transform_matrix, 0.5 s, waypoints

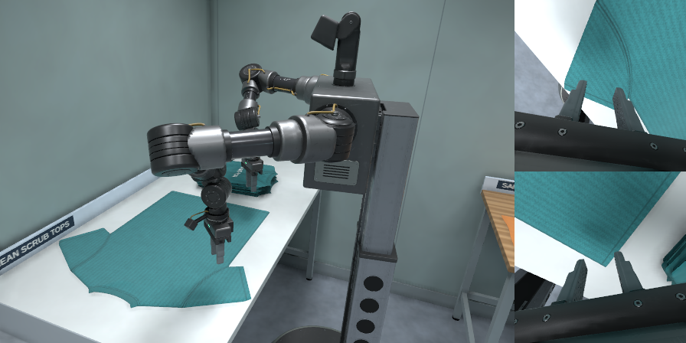R 368 -220 938, 0 0 -100, 59 -81 0, 40. L 361 262 931, 0 0 -100, 59 -81 0, 39. Base. Camera 70 1166 1598, 18 -91 -39, -98 -21 3
right matrix: 0.808 0.589 -0.004 0.368 0.589 -0.808 0.000 -0.220 -0.003 -0.003 -1.000 0.938; gripper: 0.040
left matrix: 0.807 0.590 0.000 0.361 0.590 -0.807 0.001 0.262 0.000 -0.001 -1.000 0.931; gripper: 0.039
base: 0.000 0.000 0.000

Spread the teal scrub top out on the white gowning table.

right matrix: 0.999 0.045 -0.001 0.327 0.045 -0.999 0.000 -0.238 -0.001 0.000 -1.000 0.877
left matrix: 0.999 0.044 -0.001 0.304 0.044 -0.999 0.002 0.262 -0.001 -0.002 -1.000 0.875
